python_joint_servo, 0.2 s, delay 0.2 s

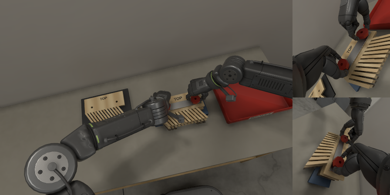R joints 98 36 -103 89 117 -51 -36, 543 -64 122, 0 -2 -100, 18 98 -2, 19, tips 16 18 104, 12 62 105, 5 37 54, -8 34 49, -18 34 44. L joints 116 30 -125 109 68 -44 70, 537 58 121, -1 0 -100, -93 37 1, 19, tips 13 -19 104, 12 -63 105, 6 -37 54, -8 -34 49, -18 -34 44. Torso joints 672. Base. Camera 253 107 814, 44 3 -90, -17 -98 -11
right.servo_j([1.707, 0.623, -1.800, 1.550, 2.037, -0.886, -0.637])
right.gripper.move(0.019)
right.move_thumb(0.016, 0.018, 0.104)
right.move_index(0.012, 0.062, 0.105)
right.move_middle(0.005, 0.037, 0.054)
right.move_ring(-0.008, 0.034, 0.049)
right.move_little(-0.018, 0.034, 0.044)
left.servo_j([2.028, 0.518, -2.177, 1.898, 1.194, -0.768, 1.219])
left.gripper.move(0.019)
left.move_thumb(0.013, -0.019, 0.104)
left.move_index(0.012, -0.063, 0.105)
left.move_middle(0.006, -0.037, 0.054)
left.move_ring(-0.008, -0.034, 0.049)
left.move_little(-0.018, -0.034, 0.044)
torso.move(0.672)
base.move(0.000, 0.000, 0.000)

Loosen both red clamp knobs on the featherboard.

right.servo_j([1.618, 0.423, -1.703, 1.153, 2.303, -1.387, -1.465])
right.gripper.move(0.003)
right.move_thumb(0.013, 0.031, 0.101)
right.move_index(0.014, 0.047, 0.102)
right.move_middle(0.005, 0.038, 0.053)
right.move_ring(-0.009, 0.035, 0.049)
right.move_little(-0.018, 0.035, 0.043)
left.servo_j([2.024, 0.311, -2.150, 1.841, 1.224, -1.227, 1.947])
left.gripper.move(0.003)
left.move_thumb(0.014, -0.042, 0.097)
left.move_index(0.016, -0.036, 0.097)
left.move_middle(0.006, -0.038, 0.054)
left.move_ring(-0.009, -0.036, 0.049)
left.move_little(-0.018, -0.035, 0.044)
torso.move(0.673)
